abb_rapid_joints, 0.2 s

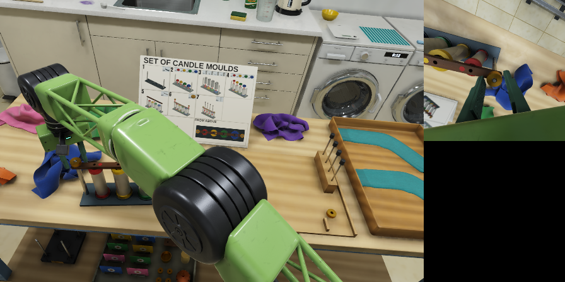R joints -18 61 38 0 80 -164, 1093 341 148, 0 0 -100, -5 100 0, 37. Torso joints 570. Base. Camera 465 339 760, 60 -42 -68, -52 -85 8
MoveAbsJ [-18.3,61.3,38.4,0.0,80.4,-164.4], vmax, fine, tool0;
g_MoveTo 36.6;
Set_torso [570.0];
Set_base [0.0,0.0,0.0];

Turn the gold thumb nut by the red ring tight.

MoveAbsJ [-18.3,61.2,38.6,0.0,80.3,-164.2], vmax, fine, tool0;
Set_base [0.0,-0.1,0.0];
